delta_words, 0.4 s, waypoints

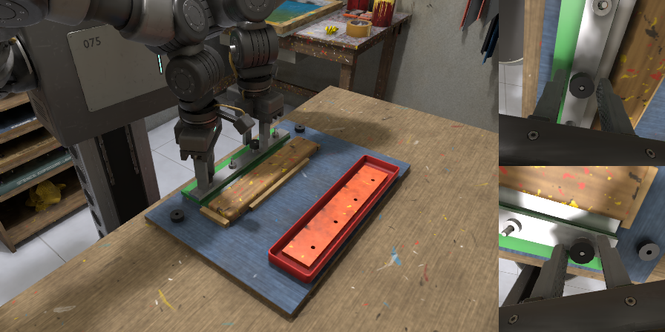R -90 447 580, 0 100 0, -17 0 -99, 34. L 5 446 697, 0 100 0, 77 0 -63, 35. Camera 507, -1 59 81, 100 2 0

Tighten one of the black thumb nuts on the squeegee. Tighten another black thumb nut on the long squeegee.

R near 1 ccw 9 close 34 L near 1 ccw 9 close 35
